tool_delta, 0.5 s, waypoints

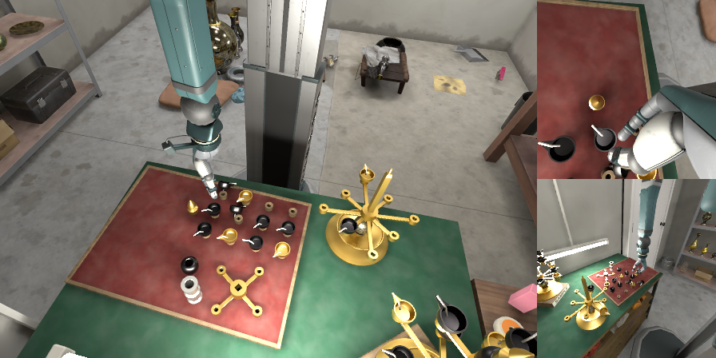R -120 609 460, 26 80 -54, -35 60 72, 5, tips 15 33 124, 16 61 126, 7 43 74. Base. Camera 700, 3 77 64, 100 -3 0

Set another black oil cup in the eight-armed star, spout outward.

R507516506500501501500t499500500i500500500m500500500 B500500500
